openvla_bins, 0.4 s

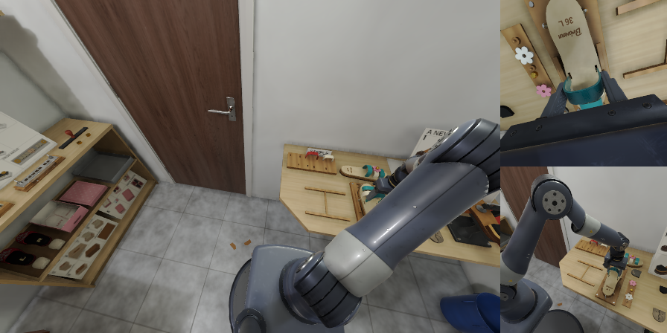R 558 140 731, 0 61 79, -98 -15 11, 57. Base. Camera 760, 0 -61 -79

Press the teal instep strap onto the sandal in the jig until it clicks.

128 132 134 126 130 129 109 128 128 128
